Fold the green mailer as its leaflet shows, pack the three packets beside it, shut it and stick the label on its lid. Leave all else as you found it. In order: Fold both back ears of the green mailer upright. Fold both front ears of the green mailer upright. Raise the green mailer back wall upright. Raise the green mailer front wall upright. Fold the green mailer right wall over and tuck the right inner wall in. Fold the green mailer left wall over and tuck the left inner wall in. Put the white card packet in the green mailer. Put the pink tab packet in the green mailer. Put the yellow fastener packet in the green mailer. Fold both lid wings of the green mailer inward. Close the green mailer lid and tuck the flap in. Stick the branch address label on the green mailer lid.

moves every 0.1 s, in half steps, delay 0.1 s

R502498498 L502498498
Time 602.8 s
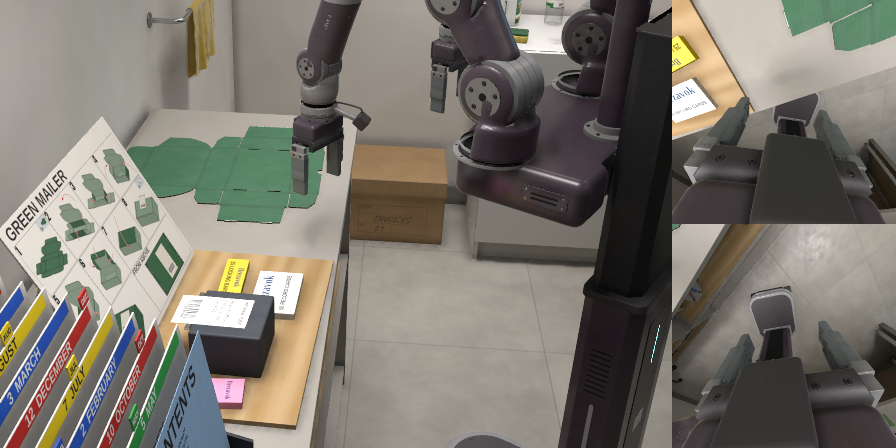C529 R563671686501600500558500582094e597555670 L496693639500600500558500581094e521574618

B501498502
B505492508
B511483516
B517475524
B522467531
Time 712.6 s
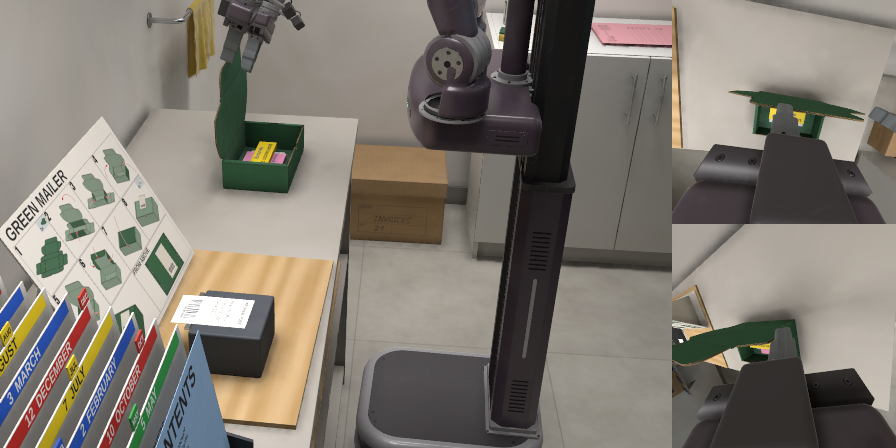C529 R451683762470584455510550586000e517587771 L447657707467594504512500599000e522572677

L502506498
L507512497
L519516496
L534516495
L548522495
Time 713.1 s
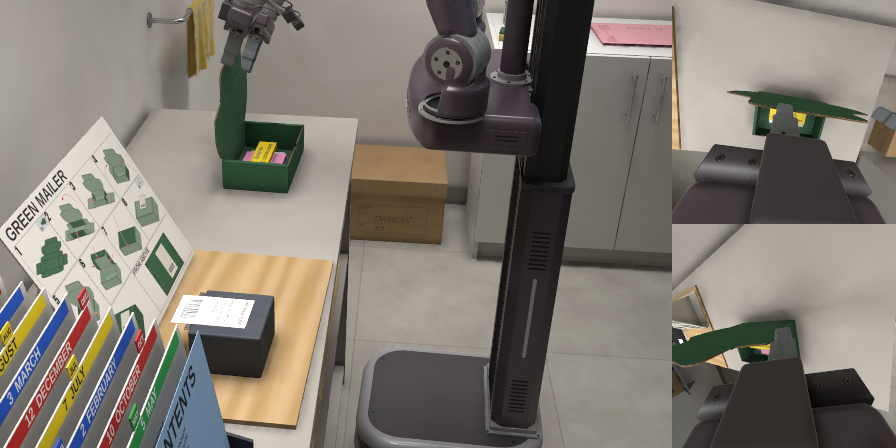C529 R451683762470584455510550586000e517587771 L448659707467594504512500599000e522572677

L551534493
R500500500 L546552494
L540570495
L523584497
L508574500
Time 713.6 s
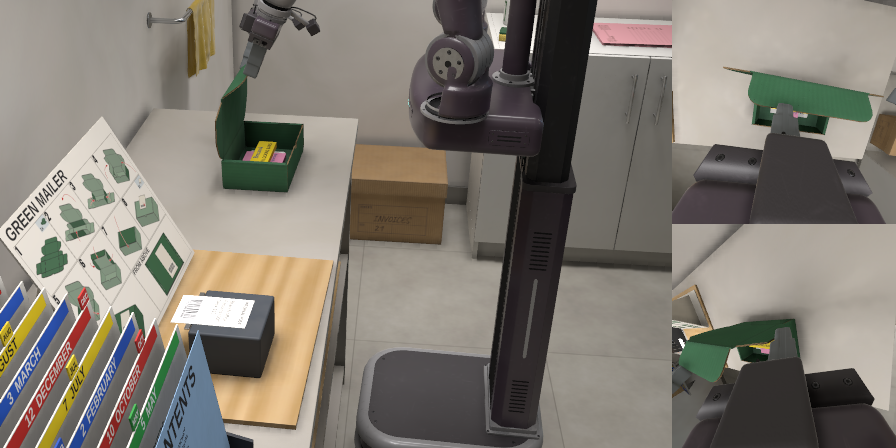C529 R451683762470584455510550586000e516588771 L460666706466594504512500599000e527570676

L504546499
L504516499
hold
hold
hold
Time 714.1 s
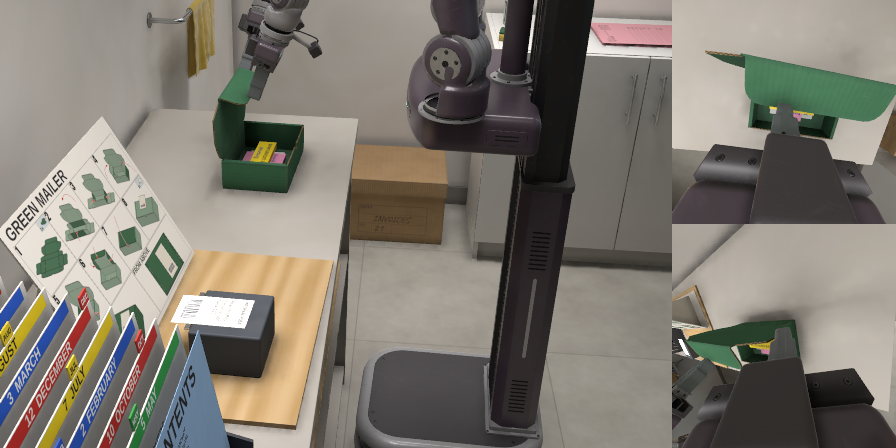C529 R451683762470584455510550586000e517587771 L460676706467594504512500599000e524574678

hold
L495458495
L487418487502500498500
L477414464511500496500
L471436438522500495500
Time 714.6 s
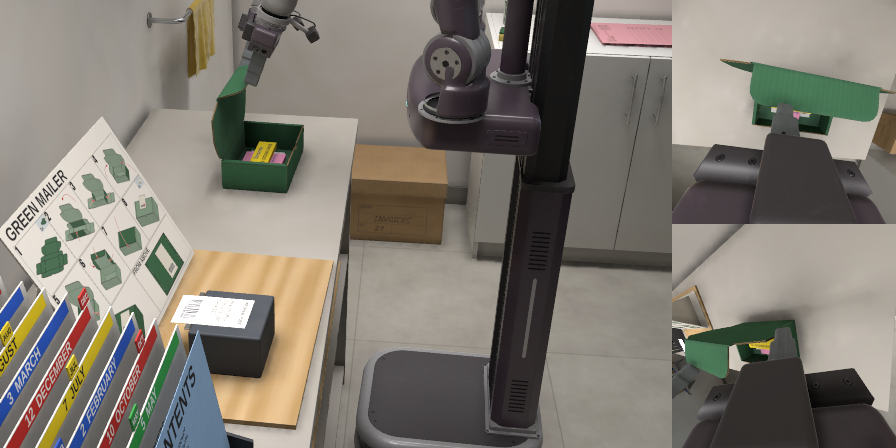C529 R451683762470584455510550586000e517587771 L458666704468595505512498599000e526571676

L467470419526500494500
L469498409526502492500
L470518407526502492500
L470530413526502494500
L466548431528500494500
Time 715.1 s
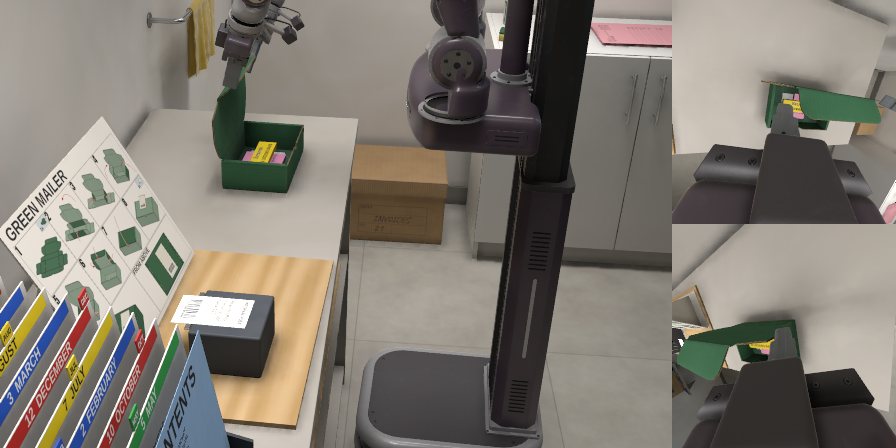C529 R451683762470584455510550586000e517587771 L450663682475593529512474596000e523570662

L464568451528500494500
L460582470528502494500
L462582485524502493500
L479554495515500497500
L496520499
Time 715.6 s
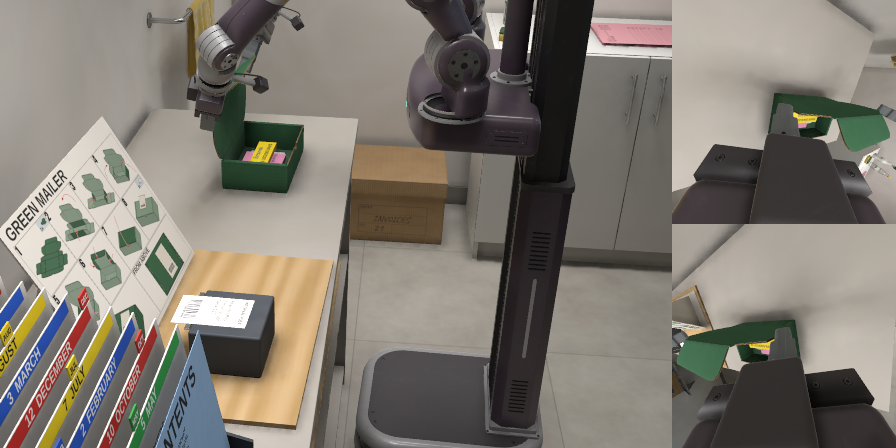C529 R450683762470584455510550586000e517587771 L439681672482584551510450586000e504586650

hold
hold
L502498502
hold
hold
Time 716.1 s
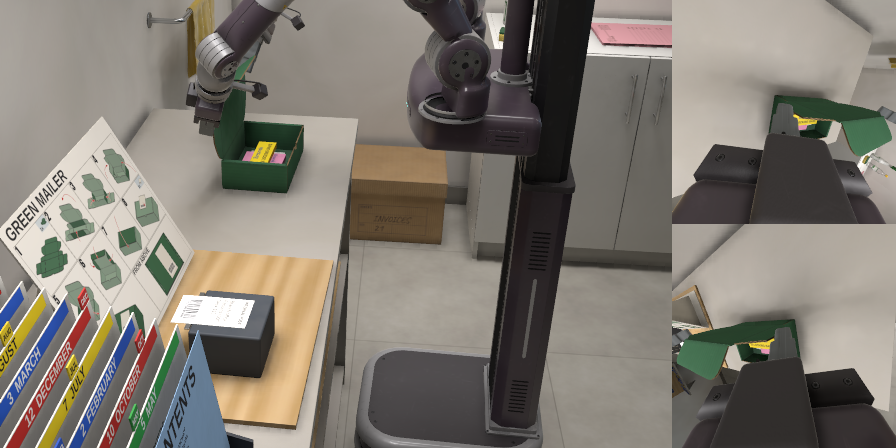C529 R451683762470584455510550586000e517587771 L439682673481584551510450586000e503588649

hold
hold
L504498501
hold
hold
R502498482 L506498520
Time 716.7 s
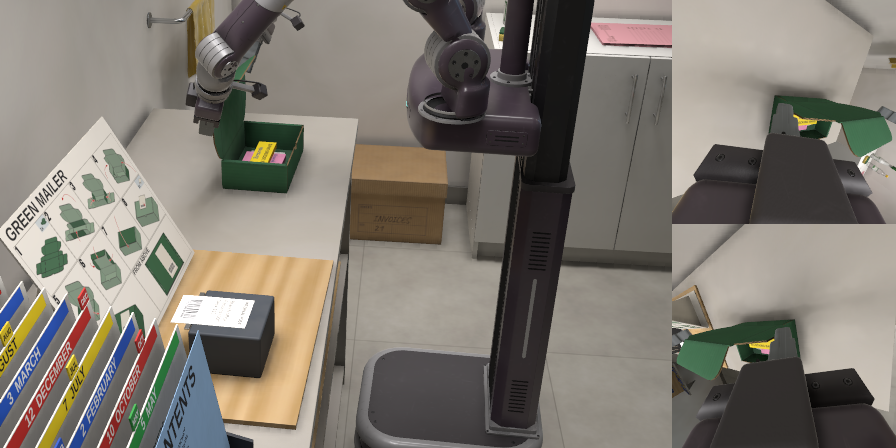C529 R451683762470584455510550586000e517587771 L439682673481584551510450586000e503588649

R505498468 L511498535500502500500
R517498469 L524498532
R530498476 L535496518
R543496475 L546494514
R547496465 L552494522
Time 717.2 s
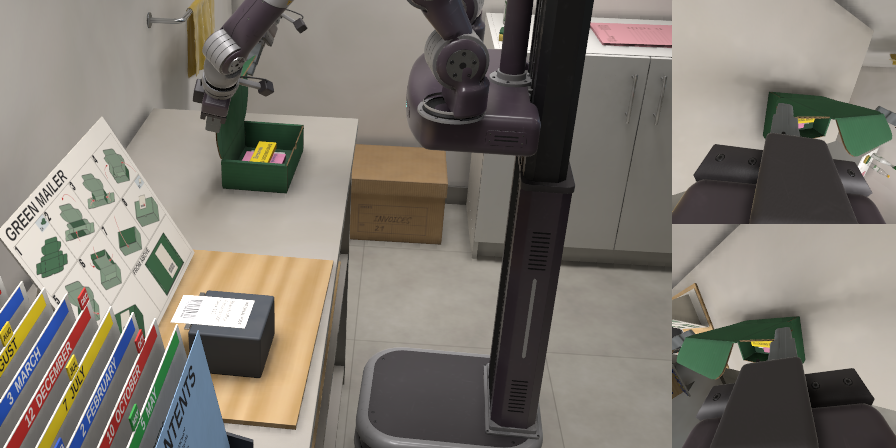C529 R453683757470584456510549586000e519585768 L443682678481584550511451586000e505586652

R540496460 L548496531
R531496454 L539496537
R518498449 L529496543
R508498448498500500500 L520498546
R497496448 L511498550
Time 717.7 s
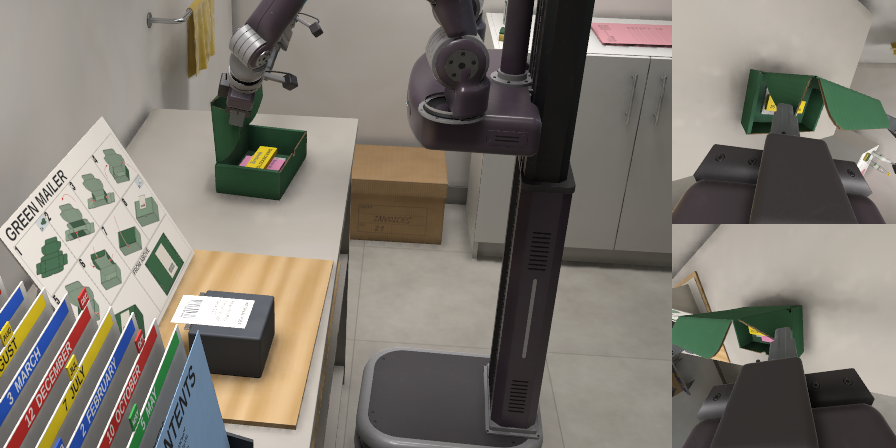C529 R462683746470584455510549586000e524581763 L454682686481584551511450586000e512582656

R494496456 L502498544
R497498493 L499498506
R506498536 L498498463
R506500571 L491498430
R497500585 L477498421
